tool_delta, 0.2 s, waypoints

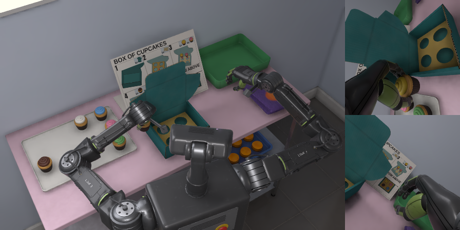R 242 1215 1283, -27 91 33, -57 -42 71, 22, tips 15 28 125, 24 65 125, 6 65 126, -10 40 66, -21 39 59. L -130 1267 1125, -34 92 19, -45 2 -90, 51, tips 16 -14 125, 23 -80 126, 6 -81 125, -10 -41 62, -22 -40 56. Base. Camera 1422, -1 74 68, 100 1 0

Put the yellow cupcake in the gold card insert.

R501500500499500500501t500500500i500500500r500500500l500500500 L524452496499500496486t500497500i500503500m500499500r500500500l500500500 B501500500
